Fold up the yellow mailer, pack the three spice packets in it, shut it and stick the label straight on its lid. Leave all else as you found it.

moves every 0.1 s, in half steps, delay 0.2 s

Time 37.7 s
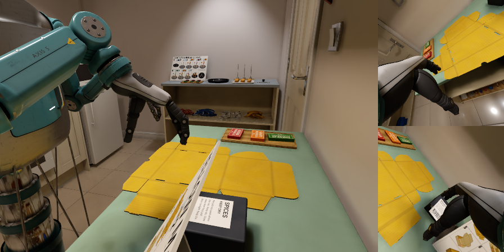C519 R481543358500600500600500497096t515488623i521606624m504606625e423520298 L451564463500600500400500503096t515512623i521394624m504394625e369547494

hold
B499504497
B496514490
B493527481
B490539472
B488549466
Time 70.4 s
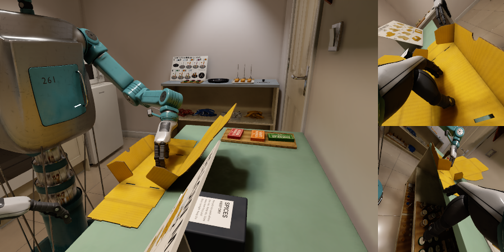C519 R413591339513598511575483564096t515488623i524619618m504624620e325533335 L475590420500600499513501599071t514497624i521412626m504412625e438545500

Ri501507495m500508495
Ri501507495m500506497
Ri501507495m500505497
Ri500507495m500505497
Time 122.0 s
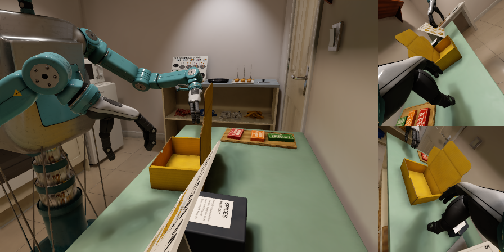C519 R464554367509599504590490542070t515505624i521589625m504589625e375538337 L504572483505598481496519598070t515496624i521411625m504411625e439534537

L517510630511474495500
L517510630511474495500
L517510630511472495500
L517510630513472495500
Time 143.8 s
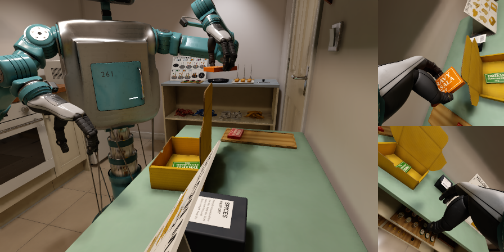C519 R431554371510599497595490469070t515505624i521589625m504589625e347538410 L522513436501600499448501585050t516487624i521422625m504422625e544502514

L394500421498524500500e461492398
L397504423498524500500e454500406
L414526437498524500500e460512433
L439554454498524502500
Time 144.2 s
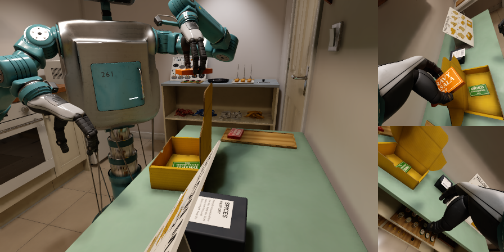C519 R431554371510599497595490469070t515505624i521589625m504589625e347538410 L499514419501600500464500593050t516487624i521422625m504422625e538498492

L468588476498524502500
L490612492498524500500
L500626500498524500500e504578546
L502626502500524500500
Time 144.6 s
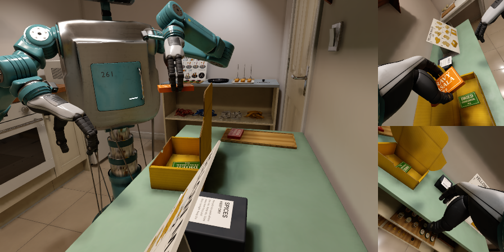C519 R431554371510599497595490469070t515505624i521589625m504589625e347538410 L488527411500600500481500598050t516487624i521422625m504422625e532504483

L502626502500524500500
L502616502498522500500
L500576502
L500528502500504500500
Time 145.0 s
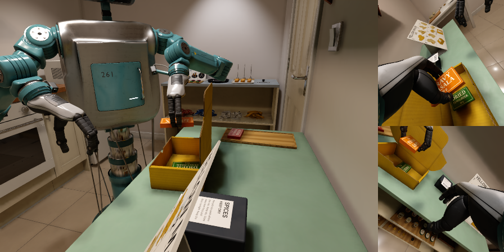C519 R431554371510599497595490469070t515505624i521589625m504589625e347538410 L488554411500600500499500600050t516487624i521422625m504422625e532518491

hold
hold
L518540498
L534582495
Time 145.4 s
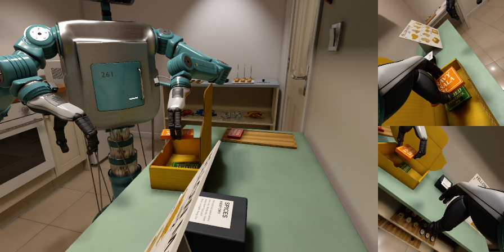C519 R431554371510599497595490469070t515505624i521589625m504589625e347538410 L488560411500600499503501600050t516487624i521422625m504422625e531523495

L532600497
L520592498e489526517
L508574498
L504554499
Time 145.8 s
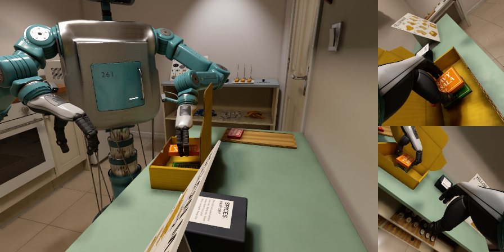C519 R431554371510599497595490469070t515505624i521589625m504589625e347538410 L493577410500600500503500600050t516487624i521422625m504422625e530527498

L502530502
hold
hold
hold
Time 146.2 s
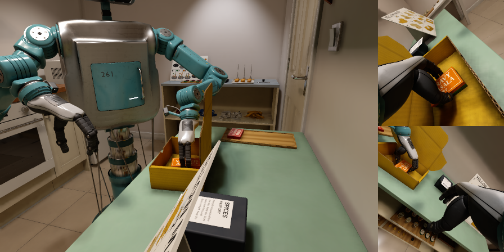C519 R431554371510599497595490469070t515505624i521589625m504589625e347538410 L494586410500600499503501600050t516487624i521422625m504422625e528531500

hold
Lt500481497i499512498m500507498
Lt500494500i500504500m500503500
L500498498t500501500i500499500m500499500
Lt500501500i500499500
Lt500501500i500498500m500498500
L500500500t500501500i500498500m500498500
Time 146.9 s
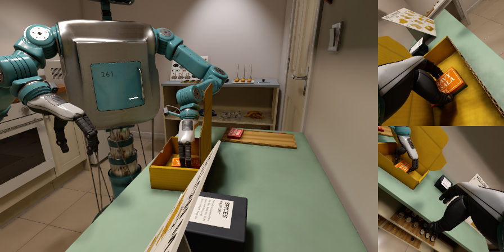C519 R431554371510599497595490469070t515505624i521589625m504589625e347538410 L494586410500600499503501600054t515489624i521421626m504421626e528531500

Lt500504500i500494500m500494500
Lt500507500i500491500m500491500
Lt500505500
hold
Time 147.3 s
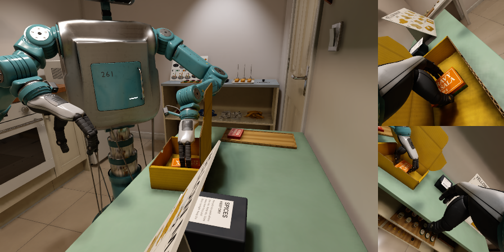C519 R431554371510599497595490469070t515505624i521589625m504589625e347538410 L494586410500600499503501600061t515492624i521416626m504416626e528531500

hold
hold
L500490500
L494448501
L486402503
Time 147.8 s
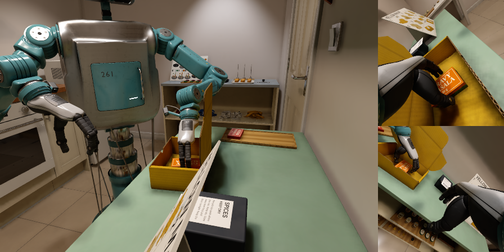C519 R431554371510599497595490469070t515505624i521589625m504589625e347538410 L494586410500600499503501600070t515496624i521411626m504410626e528531500

L473380506
R498500500500498500500 L465380510e515456474
R495496505501490496500 L487378517500496502500e521448483
R492490510500484492500 L517374523500492502500e528440496
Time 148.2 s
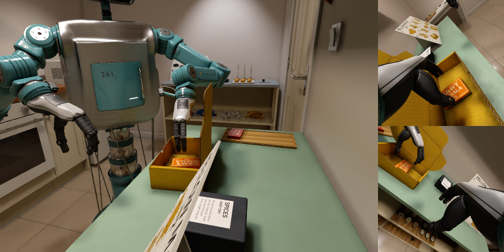C519 R431554371510599497595490470070t515505624i521589625m504589625e347538410 L490566411500600499503501600070t515496624i521411626m504410626e531526498

R490488512500480490500 L533372528502492500500
R488488511502478491500 L535372529502492500500
R488490511502476491500 L537372529502492500500
R490488512502478489500 L541378526502490500500
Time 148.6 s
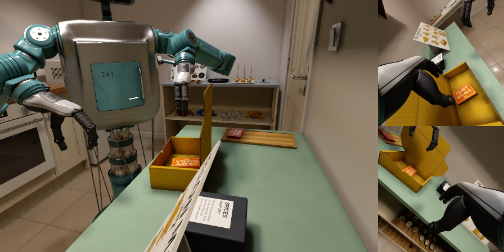C519 R430552373516599498597484481070t515505624i521589625m504589625e344538410 L494539416500600499498501600070t515496624i521411626m504410626e536514496

R490488512502478489500 L560402520500490500500
R488488511502478491500 L582432510500492502500
R490488510502478491500 L611466502502492502500
R490488512502478491500 L628490494502490500500
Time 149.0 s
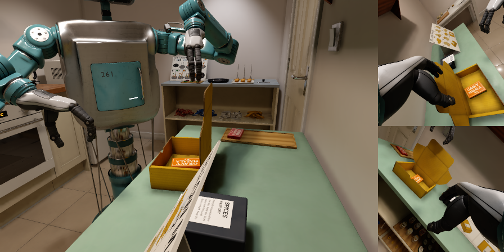C519 R428549376523597503597477497070t515505624i521589625m504589625e341537411 L505516421500600498491502600070t515496624i521411626m504410626e540502498

R490490512502478491500 L627508490500490500500
R490490510502478491500 L616522488500492500500
R490488510502476489500 L593554485500492498500e503514522
R490488510502478489500 L567588481500490498500e500526516
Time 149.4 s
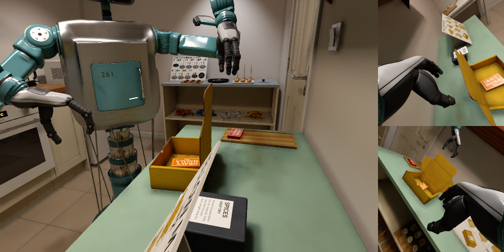C519 R426547379528596508595471513070t515505624i521589625m504589625e340536411 L530515419499600500485500599070t515496624i521411626m504410626e543499506

R490488512502478491500 L550610477498490498500
R490490512502478491500 L544616476498490498500
R490490512502478491500 L542618476500492498500
R490490510502478491500 L542618476500492498500
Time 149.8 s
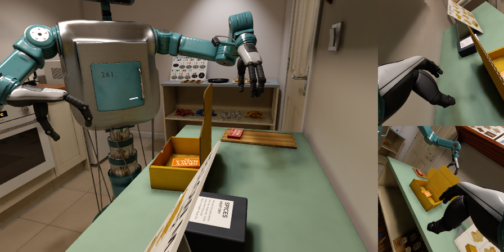C519 R424544381533593514589464528070t515505624i521589625m504589625e341536410 L545533415500600499478501598070t515496624i521411626m504410626e543504509

R490488510502478491500 L542620476500492498500
R490488510502478491500 L539620475500492500500
R490490510502478491500 L539620475498492500500
R490490510502478491500 L538610477498492498500
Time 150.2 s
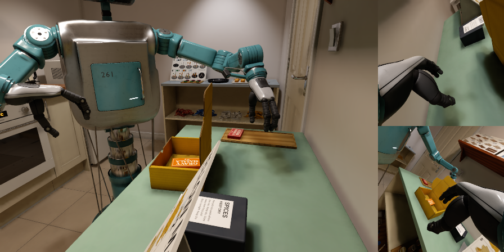C519 R422542384537591521581458541070t515505624i521589625m504589625e343536409 L554558411500600500472500596070t515496624i521411626m504410626e539514506

R495494507501486494500 L524570487
L507526494500498498500
hold
R498500500 L498500498
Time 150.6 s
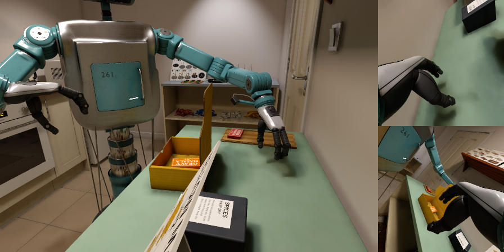C519 R420540386539588527572453550070t515505624i521589625m504589625e345535408 L561577407500600500468500595070t515496624i521411626m504410626e534521500

hold
hold
L498500498
R500498500
hold
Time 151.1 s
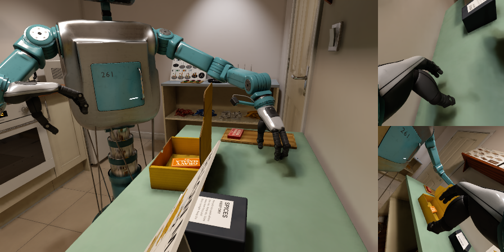C519 R420540386539588527573453550070t515505624i521589625m504589625e345535408 L560577407500600499468501595070t515496624i521411626m504410626e534521499

hold
hold
B500498503
B501493510
B503485520
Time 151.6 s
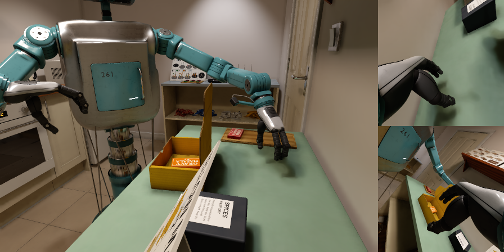C519 R420540386539588527573453550070t515505624i521589625m504589625e345535408 L560577407500600499468501595070t515496624i521411626m504410626e534521499

B505478531
R497502497 B506471542
B508465551
B509459559
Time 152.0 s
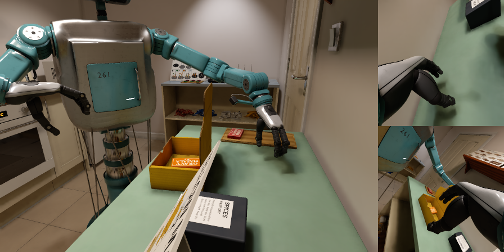C519 R424540382536588529569453556070t515505624i521589625m504589625e346535400 L562577413500600499461501592070t515496624i521411626m504410626e530521503

B510455565
B512451570
B513449574
B513447577
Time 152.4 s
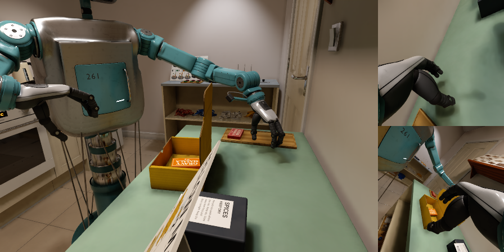C519 R433540373530588536557453568070t515505624i521589625m504589625e353535378 L563577430500600499444501583070t515496624i521411626m504410626e516521511

B513447577
B513447576
B513449574
B512452571
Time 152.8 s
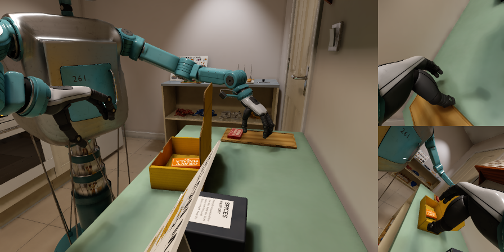C519 R448540365521588542539453579070t515505624i521589625m504589625e369535351 L561576450501600499426501568070t515496624i521411626m504410626e496521518

B511455566
B509460559
B508465550
B506471541
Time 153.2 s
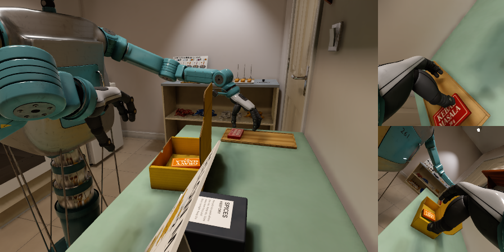C519 R462540360512588545522453586070t515505624i521589625m504589625e389535330 L554577468501600500414501551070t515496624i521411626m504410626e476521521

B505478532
B503485522
B501493511
hold
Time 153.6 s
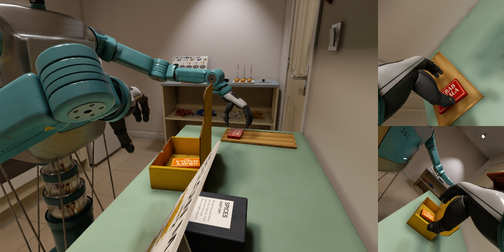C519 R471540359506588547512453588070t515505624i521589625m504589625e403535319 L550577477501600500408501540070t515496624i521411626m504410626e464521520

hold
hold
hold
hold
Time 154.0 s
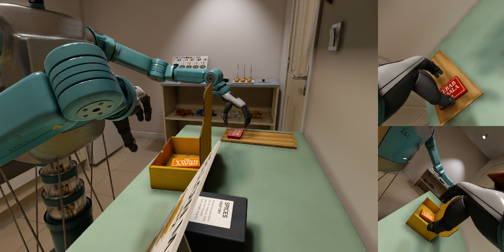C519 R471540360506588546511453588070t515505624i521589625m504589625e405535318 L549577478501600500408501539070t515496624i521411626m504410626e462521520

hold
L503500514t500502500i500498500m500498500
L505500523500498500500
L504500520
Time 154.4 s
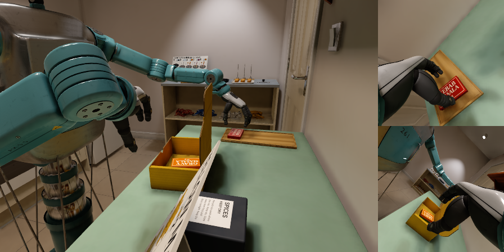C519 R471540359506588547511453588070t515505624i521589625m504589625e405535318 L549577478501600500408501539071t515496624i521411626m504410626e462521520

hold
hold
hold
L500526500
L500552502
